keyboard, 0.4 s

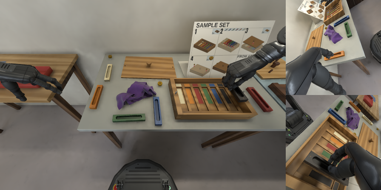R 404 359 317, 18 98 -4, -98 18 -1, 2, tips 15 38 124, 24 56 126, 6 55 125, -10 43 56, -22 42 51. L -378 312 237, 0 100 0, -94 0 -35, 96, tips 15 12 123, 23 -106 124, 6 -106 125, -10 -40 66, -21 -38 60. Base. Head 0 43. Camera 467, 0 80 60, 100 0 0

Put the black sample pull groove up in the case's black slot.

R> d19 f51 s1 x2
